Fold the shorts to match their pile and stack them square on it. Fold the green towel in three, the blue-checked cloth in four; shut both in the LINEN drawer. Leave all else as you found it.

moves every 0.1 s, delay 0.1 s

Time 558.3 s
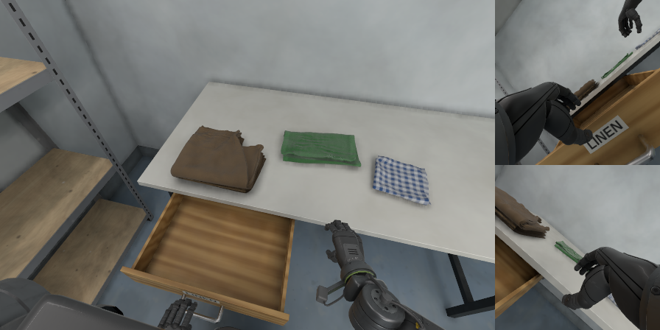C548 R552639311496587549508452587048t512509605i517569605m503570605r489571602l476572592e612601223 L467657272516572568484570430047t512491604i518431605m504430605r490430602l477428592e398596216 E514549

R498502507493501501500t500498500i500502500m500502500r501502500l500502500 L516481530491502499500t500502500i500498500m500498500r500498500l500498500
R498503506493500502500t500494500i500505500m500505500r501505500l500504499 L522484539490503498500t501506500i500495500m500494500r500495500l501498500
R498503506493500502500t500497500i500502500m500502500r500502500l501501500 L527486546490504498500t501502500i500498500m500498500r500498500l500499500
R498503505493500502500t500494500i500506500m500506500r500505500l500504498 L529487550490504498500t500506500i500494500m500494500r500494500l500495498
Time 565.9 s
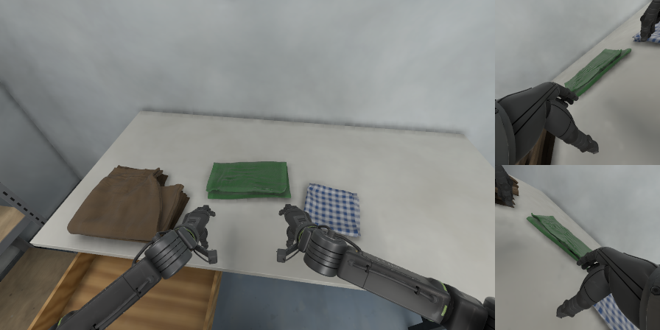C545 R526644332487597522488476596077t513495604i518584605m503585605r489585602l477584588e603604263 L472644331512597523492524403077t512506604i518416606m503416605r489415603l477416588e409617246 E500546

R497500538500502499500t500502500i500498500m500498500r500498500 L504500536500497502500t500498500i500502500m500502500l500499500
R497501536500502498500t500501500i500499500l500499501 L504500535t500495501r500502500l500500501
R496501535500502498500t500502500i500499500m500498500r500498500l500499501e483498524 L504501533500498502500t500499500m500502501r500501500l500502501
R496501533t500501500i500499500 L504501533500498502500t500497500i500501500m500502500r500502500
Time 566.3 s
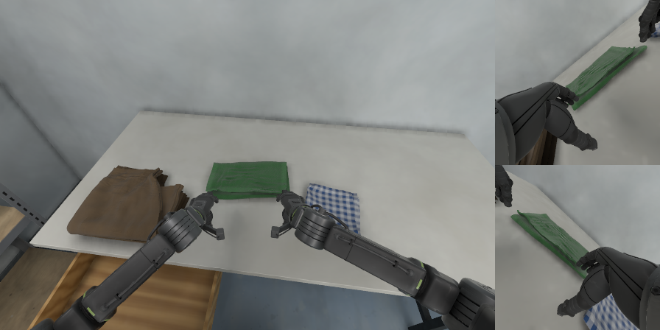C545 R525644346490597522490477597073t513497604i518582605m503583605r490583602l477583588e597605270 L473645344510597522494523403071t513501605i518418606m503418605r489417603l477416588e415618255 E500546

R497502533500502499500t500502500i500498500m500498500r500498500l500501500 L503502532500498502500t500492501i500504501m500503500r500503500
R497502532500502499500t500505501i500497501l500499501 L503502531500497501500t500501500i500500499m500500499
R497503531500502498500t500503500i500497500m500497500r500498500l500498501 L503502530500497501500t500494500i500504500m500502500r500503500l499500500
R497504529500502498500t500504500i500498500m500499500r500497500l500497501 L503503529500498502500t500503499i500499499m500502500r500501500e514494524
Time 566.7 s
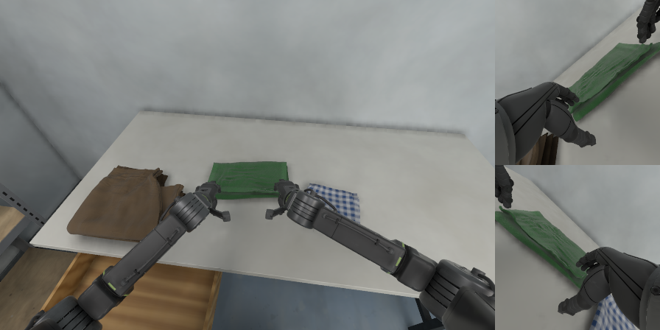C545 R524645356491597521491478597068t513499605i517580605m503581605r490581602l477582589e591604277 L474646354507597522496522403064t513497605i518420606m504420605r489419603l478421590e421617264 E500546

R498506529500501498500t500510500i500495500m500497500r500495500l500496502 L502505529t500499499i500504500m500505500r500504500l499501501
R498509528501501498500t500501500i500498500m500496500l500498501 L502509527500500503500t500498500m500502500
R497512525501500497500t500506500i500496500m500497500r500497500l500497501 L501513525501500503500t500487500i500508500m500504500r500504500l500501500
R498515518500500497500t500498500i500499500l500499500 L502516518500500503500t500501500i500501500m500501500
